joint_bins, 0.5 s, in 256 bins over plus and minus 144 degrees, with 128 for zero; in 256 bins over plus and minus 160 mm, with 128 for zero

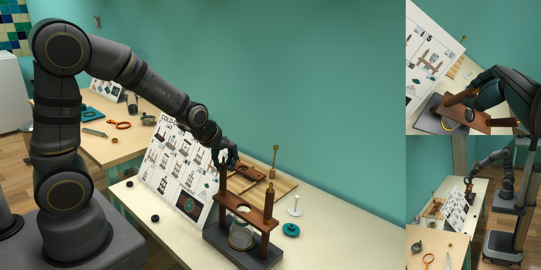R joints 13 3 3 129 -8 11 11, 465 -57 260, 0 1 -100, 98 -22 0, 15, tips 12 24 104, 17 53 105, 4 50 105. Torso joints 569. Base. Camera -52 -550 708, 60 67 -44, 74 -67 -1

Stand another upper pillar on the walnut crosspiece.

107 132 116 123 105 149 182 1 128 128 128 128 128 128 128 128 128 128 128 128 128
